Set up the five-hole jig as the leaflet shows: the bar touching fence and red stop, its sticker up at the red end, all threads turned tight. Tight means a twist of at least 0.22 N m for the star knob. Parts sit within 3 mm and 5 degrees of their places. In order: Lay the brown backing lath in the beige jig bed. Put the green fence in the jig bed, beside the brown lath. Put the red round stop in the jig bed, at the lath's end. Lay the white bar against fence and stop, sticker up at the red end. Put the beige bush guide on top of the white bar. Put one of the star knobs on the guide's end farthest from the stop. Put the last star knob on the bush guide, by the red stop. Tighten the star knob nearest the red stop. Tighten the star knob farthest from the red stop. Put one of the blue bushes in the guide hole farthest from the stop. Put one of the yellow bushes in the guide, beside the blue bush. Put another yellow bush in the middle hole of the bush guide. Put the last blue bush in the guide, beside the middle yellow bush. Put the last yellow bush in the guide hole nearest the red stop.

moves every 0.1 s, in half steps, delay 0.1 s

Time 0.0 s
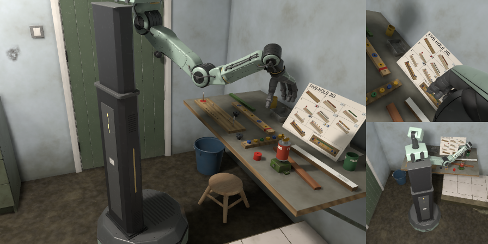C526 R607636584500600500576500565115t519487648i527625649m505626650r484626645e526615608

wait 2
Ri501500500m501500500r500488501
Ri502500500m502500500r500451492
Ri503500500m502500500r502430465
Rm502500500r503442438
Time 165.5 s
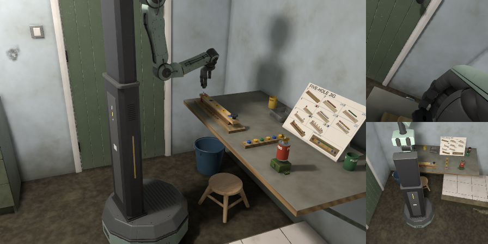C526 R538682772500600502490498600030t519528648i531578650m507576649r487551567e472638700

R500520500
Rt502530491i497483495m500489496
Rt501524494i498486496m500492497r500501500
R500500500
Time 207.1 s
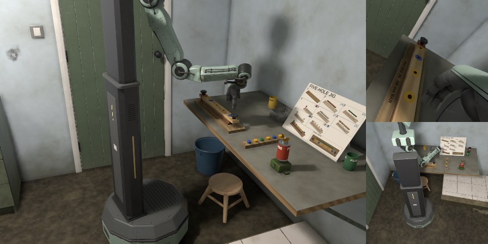C526 R575682685500600500491500600059t519517649i531595650m509595650r487549580e501629680

R507498445
R503506469500500500500
R501516489
R502512499
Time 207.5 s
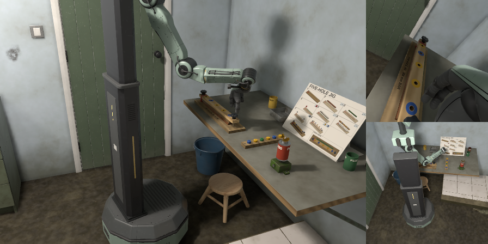C526 R577683672499600504491496599059t519517649i531595650m509595650r487549580e506625673

R500504500
hold
hold
R498506501
R498516501
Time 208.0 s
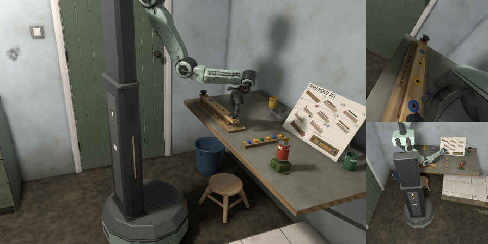C526 R577684672500600503491497600059t519517649i531595650m509595650r487549580e506625673

R501524502
R501528502
R500526500
R498520501
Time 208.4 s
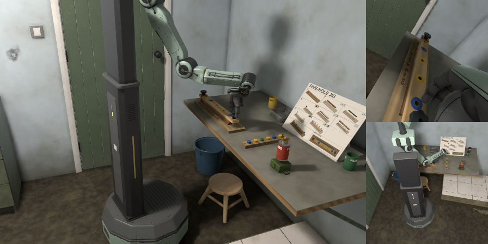C526 R577689672499600503491497600059t519517649i531595650m509595650r487549580e506625673

R492510509
R485502517
R479500525
R476500530
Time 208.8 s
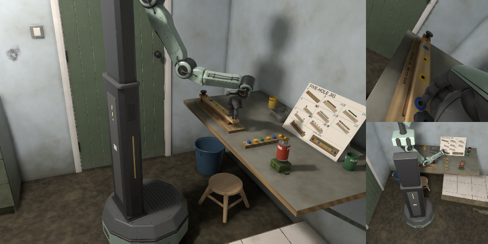C526 R575692675500600503491497600060t519517649i531595650m509595650r487549580e503627675

R477500532
R479502538t503508500
R491502543t502511500
R508502545500498500500t500514499
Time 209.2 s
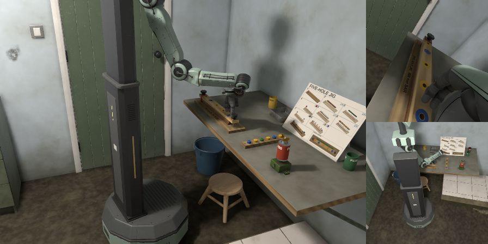C526 R571692680500600502491498600069t520507649i531595650m509595650r487549580e498630678

R525502537t496515499
R537500527t492514499
R545500508t489507499
R544500490t489501500
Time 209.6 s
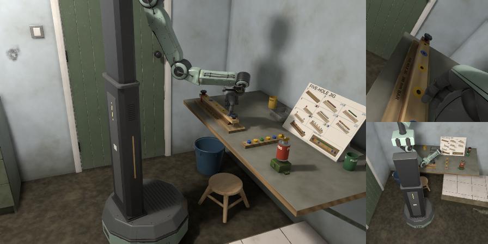C526 R575692688499600502491498600051t526525648i531595650m509595650r487549580e502628680

R535502474t490495500
R521500465t498493501
R505498462t502490501
R491500464t505490501
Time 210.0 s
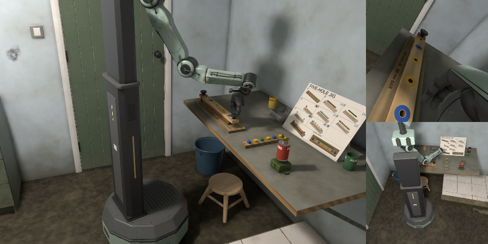C526 R581692682499600502490498599054t515522648i531595650m509595650r487549580e509624676

R478500469t505493501
R465502479t507494501
R459502494t508496501
R458500508t510499500
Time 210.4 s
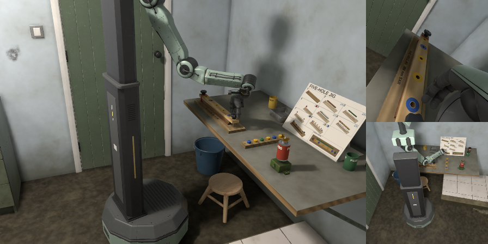C526 R577692677500600502490498599064t514512649i531595650m509595650r487549580e504627676

R465502523t510503500
R475502536t508507500
R493500542t502507500
R507500541t499509500
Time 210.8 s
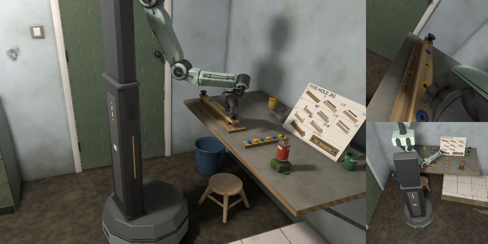C526 R571692680500600502490498599067t525510649i531595650m509595650r487549580e499630678

R522500534t496511500
R535500524t494512500
R543500509t492509500
R546500496t486504500
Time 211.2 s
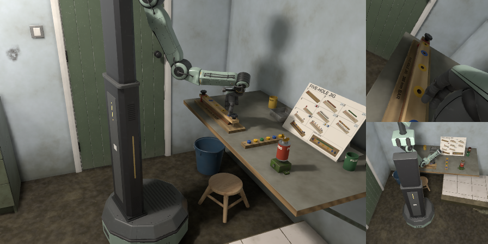C526 R574692687499600502491498600055t532521648i531595650m509595650r487549580e502628680

R541502477t484498500
R529502463t485492500
R510502456t488487500
R493502457t493483501
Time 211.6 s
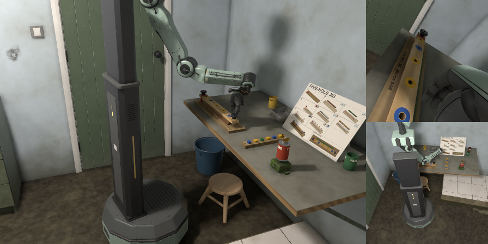C526 R581692683500600502490498599046t516531647i531595650m509595650r487549580e508625677

R477502465t499485501
R471500480t502491501
R480500491t505495501
Rt506502500
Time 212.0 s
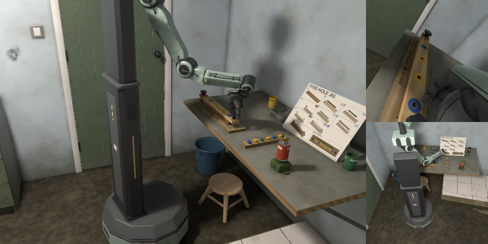C526 R577692676500600503490497599065t513512648i531595650m509595650r487549580e505626675

R501500502t505505500
Rt504505500
R497500503t503505500
R482500507t503506500
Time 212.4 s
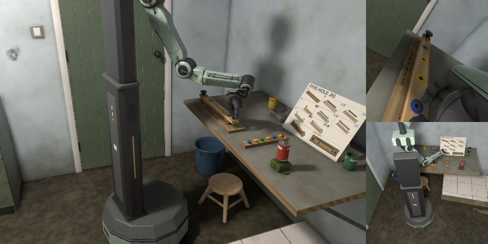C526 R577692676500600502490498599064t518513649i531595650m509595650r487549580e505626675

R469500512t503506500
R466500525t505508500
R472502535t507511500
R487502544t508516500
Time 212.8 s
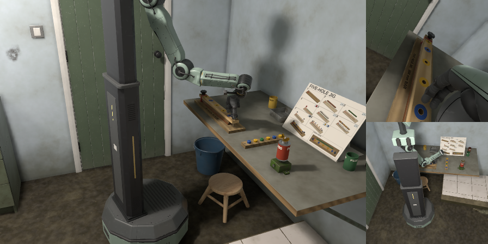C526 R573692678500600502490498599070t515507648i531595650m509595650r487549580e500629677

R502502547t505521500
R521500539t500523499
R535500528t495520499
R544500510t492513499
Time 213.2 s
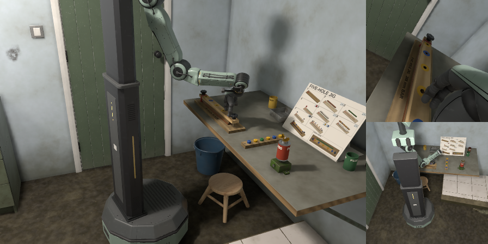C526 R573693687499600502491498600055t531521648i531595650m509595650r487549580e500629680

R545500492t490503500
R532500476t495492501
R519500466t495486501
R506500467t497486501
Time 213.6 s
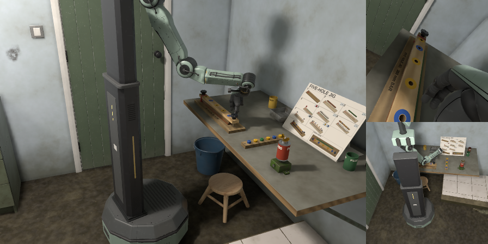C526 R581693685499600502490498599048t519528648i531595650m509595650r487549580e508625677

R496500470t500485501
R487502472500502500500t503484501
R485500479t504491500
R484500487t504496500
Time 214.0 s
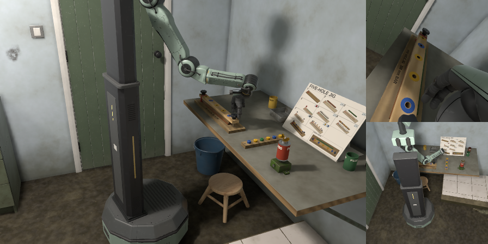C526 R581693679500600502490498599062t516514649i531595650m509595650r487549580e509624675

R484500493
R482500497t501504500
R480500498t500506500
R478500502
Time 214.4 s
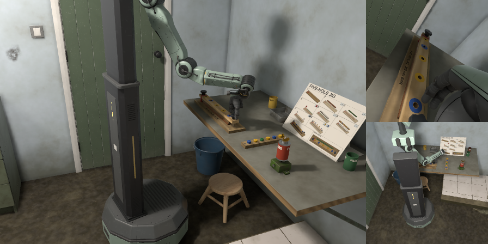C526 R577693677500600502491498600066t520511649i531595650m509595650r487549580e505626675

R481500505t500506500
R482500509t501507500
R481500515t503509500
R484500521t505511500
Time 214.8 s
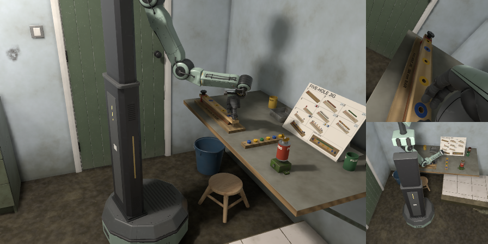C526 R573693677500600502490498600067t515509648i531595650m509595650r487549580e500629677

R483502524t507514500
R486502527t507517500
R493500529t506520500
R501500530t503522499
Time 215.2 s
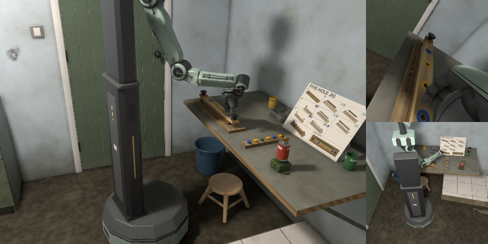C526 R570693680500600502491498600069t522507649i531595650m509595650r487549580e498630679

R505502529t499522498
R510500525t495518498
R514500517t496504499
R516500510t497491501
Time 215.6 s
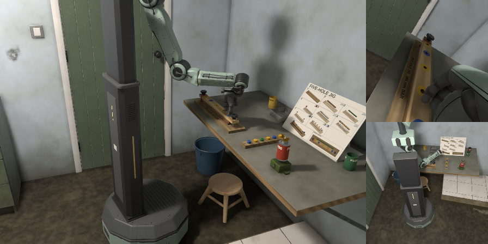C526 R571693686500600502491498600047t523529647i531595650m509595650r487549580e498630680

R516500507t497487501
R519500505t497486501
R521500504t496486501
R522502508t496486501
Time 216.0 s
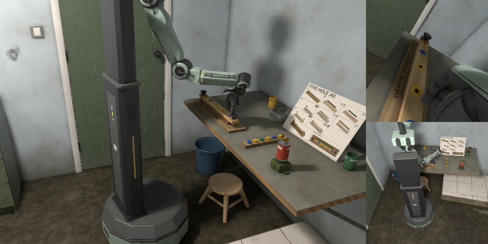C526 R575693688500600502491498600052t522524648i531595650m509595650r487549580e502628680

R522502511t496486501
R515500506t496487500
R508500501
hold
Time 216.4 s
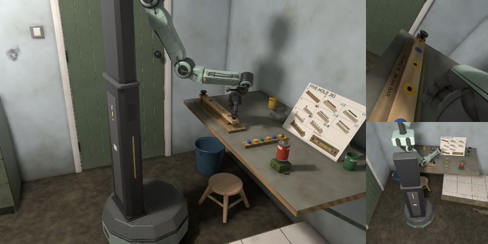C526 R578693690500600502491498600061t519515649i531595650m509595650r487549580e504627681

hold
Rt501499500
R500500500t502500500
R503500497t502501500
R518500488t503502500
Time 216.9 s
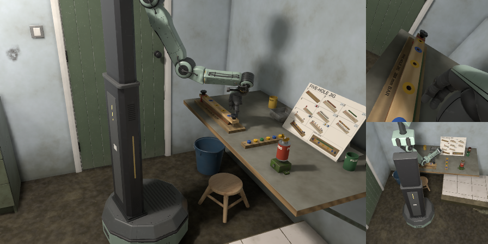C526 R579693690500600502490498600066t516511649i531595650m509595650r487549580e505627681

R534500475t503503500
R533498461t502504500
R518500449
R498500447t500503500
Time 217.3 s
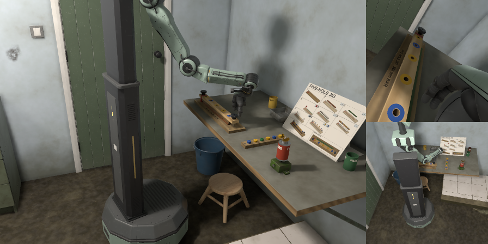C526 R584693685499600502490498600062t520514649i531595650m509595650r487549580e511623677

R480498450
R462498459
R456500471500504500500
R470502486500528500500
